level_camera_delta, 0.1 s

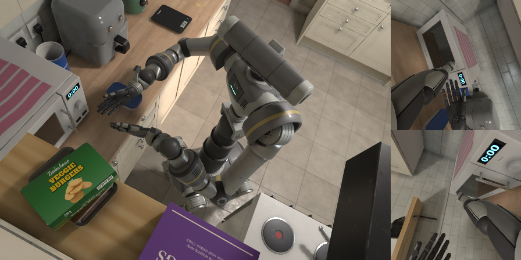R -125 958 587, 2 -32 -95, -92 36 -14, 23, tips 47 87 62, 22 118 85, 3 129 86, -15 122 82, -33 103 72. L -72 901 533, -32 -7 95, 83 -50 25, 24, tips 46 -88 62, 22 -119 84, 3 -129 86, -15 -121 82, -33 -103 71. Camera 2188, 16 87 47, 98 -18 0

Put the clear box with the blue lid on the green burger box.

R506531538502514498499t500500500i500502497m500500500r500500500l500500500 L495532539502509502500t500500500i500498497m500501501r500500500l500500500
